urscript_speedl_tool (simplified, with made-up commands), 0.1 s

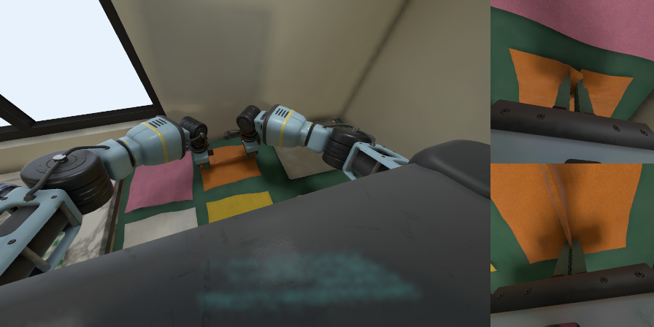R 15 578 455, 0 100 0, -27 0 96, 2. L -168 577 401, 1 100 1, -27 0 96, 9. Base. Camera 607, 0 81 58, 100 0 0

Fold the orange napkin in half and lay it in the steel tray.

right: speedl(in_tool([0.001, 0.001, -0.040, 0.00, 0.00, 0.00]), a=5)
right: rq_move(248)
left: speedl(in_tool([-0.001, 0.001, -0.040, 0.00, 0.00, 0.00]), a=5)
left: rq_move(241)
set_base([0.000, 0.000, 0.00])
